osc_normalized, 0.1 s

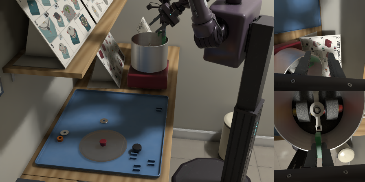R 423 -45 310, 1 0 -100, 43 -90 0, 9. L 394 116 404, 66 32 -69, 69 12 71, 37. Base. Camera -370 1515 1008, 45 -72 -52, -85 -53 1

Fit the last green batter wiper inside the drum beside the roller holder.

[0.000, -0.003, -0.090, 0.000, 0.000, 0.000, 1.00, 0.000, 0.000, 0.000, 0.000, 0.000, 0.000, 0.33, 0.000, 0.000, 0.000]
